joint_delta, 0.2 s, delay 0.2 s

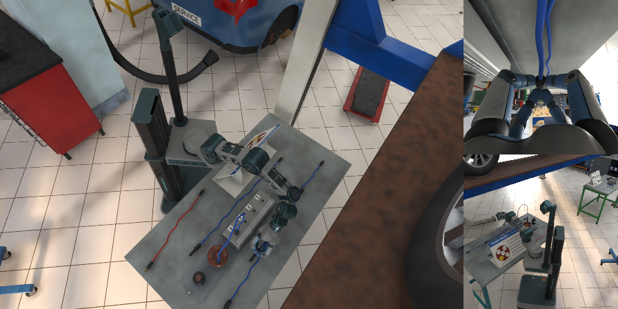R joints 44 -11 55 70 60 38 3, 428 -569 88, -39 -56 -73, 26 -83 50, 16, tips 0 -24 156, 23 0 156, 0 11 151, -10 0 150. Torso joints 585. Base. Camera 264 -809 1363, 0 52 -86, 100 6 4

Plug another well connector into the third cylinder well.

R576388246784310497775484t500519490i469500481m500485489r515500490 B500500500
